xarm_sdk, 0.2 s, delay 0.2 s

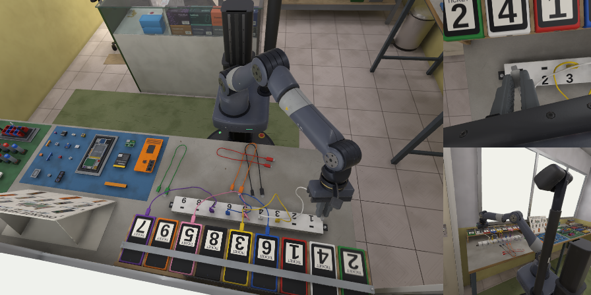R 635 346 163, 37 1 -93, 17 -98 5, 12. Base. Camera 891 130 908, -52 -14 -84, -14 99 -8
arm.set_servo_cartesian([634.8, 346.5, 162.9, 176.8, -21.2, 10.9])
arm.set_gripper_position(90)
base.move(0.0, 0.0, 0.0)

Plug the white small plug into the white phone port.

arm.set_servo_cartesian([673.2, 355.6, 116.3, 179.8, -24.7, 0.0])
arm.set_gripper_position(0)
base.move(-0.1, 0.0, 0.0)
